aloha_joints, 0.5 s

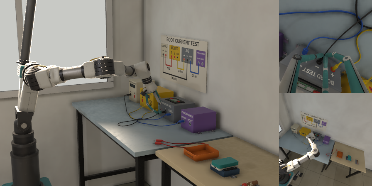R joints 117 42 -114 97 83 -63 -36, 778 -227 50, 38 2 -93, -6 100 0, 2, tips 0 -14 199, 7 0 202, 0 0 200. Torso joints 217. Base. Camera -213 -2322 695, 37 90 -22, 92 -38 0
[2.037, 0.739, -1.983, 1.684, 1.442, -1.093, -0.636, 0.01, 0.000, -0.014, 0.199, 0.007, 0.000, 0.202, 0.000, 0.000, 0.200, 0.217, 0.000, 0.000, 0.000]

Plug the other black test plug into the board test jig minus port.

[2.037, 0.741, -1.984, 1.686, 1.443, -1.093, -0.635, 0.06, 0.000, -0.026, 0.198, 0.006, 0.003, 0.199, -0.005, 0.003, 0.200, 0.217, 0.000, 0.000, 0.000]
